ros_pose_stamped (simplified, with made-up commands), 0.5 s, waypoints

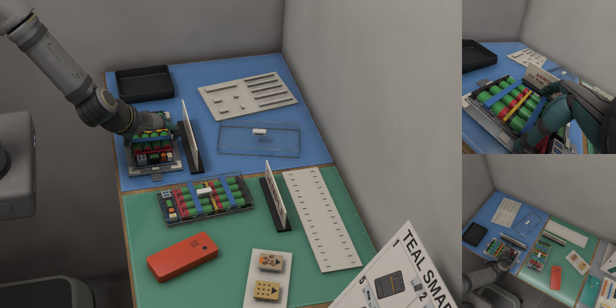R 437 -2 34, 1 35 -94, 100 8 4, 81, tips 13 -14 101, 18 93 102, 4 94 103. Base. Camera 351 -1220 1043, 16 74 -66, 98 -21 1
pose: {position: {x: 0.4372, y: -0.0016, z: 0.0340}, orientation: {x: -0.664, y: -0.726, z: -0.134, w: 0.118}}
gripper: {position: 0.0806}
thumb: {thumb_x: 0.0131, thumb_y: -0.0139, thumb_z: 0.1014}
index: {index_x: 0.0177, index_y: 0.0928, index_z: 0.1019}
middle: {middle_x: 0.0036, middle_y: 0.0937, middle_z: 0.1029}
base: {forward: 0.0000, left: 0.0000, turn_left: 0.000}

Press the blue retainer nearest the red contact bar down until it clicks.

pose: {position: {x: 0.4371, y: -0.0012, z: 0.0364}, orientation: {x: -0.664, y: -0.726, z: -0.134, w: 0.118}}
thumb: {thumb_x: 0.0130, thumb_y: -0.0154, thumb_z: 0.1009}
index: {index_x: 0.0176, index_y: 0.0924, index_z: 0.1022}
middle: {middle_x: 0.0036, middle_y: 0.0940, middle_z: 0.1031}
